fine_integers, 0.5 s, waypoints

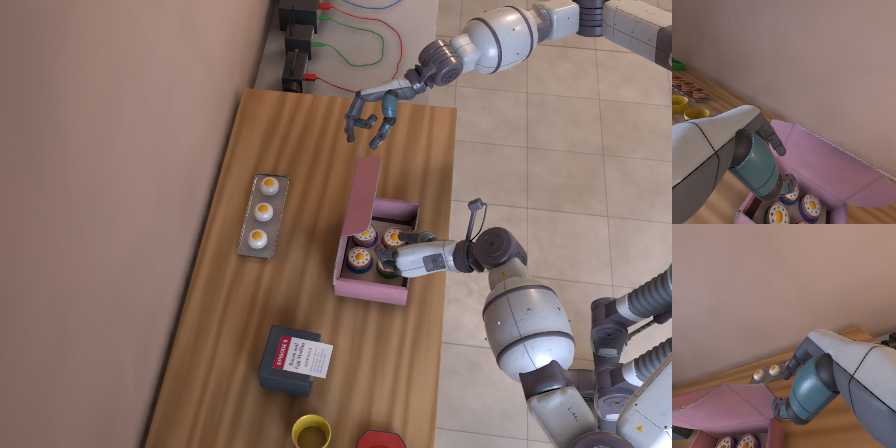R 784 -213 187, 22 78 -58, 96 -28 -1, 20, tips 22 30 153, 23 86 155, 9 54 93. L 691 87 212, 47 -62 -63, -80 -60 0, 20, tips 21 -30 153, 22 -87 155, 9 -54 93. Base. Camera 696 956 1582, 7 -55 -83, -99 -12 -1
78389,-21348,18717,-19119,-14223,-9771,1997,2157,2999,15284,2258,8639,15473,895,5433,9319,69095,8658,21154,22686,-11280,10874,2032,2146,-2995,15281,2218,-8699,15527,873,-5435,9307,0,0,0

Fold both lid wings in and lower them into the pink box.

78442,-21451,18839,-19055,-14312,-9770,1986,2169,3007,15286,2253,8607,15467,893,5432,9327,73317,19527,19649,20364,-13359,10158,2005,2142,-3002,15282,2189,-8626,15522,818,-5432,9297,6,-8,-1
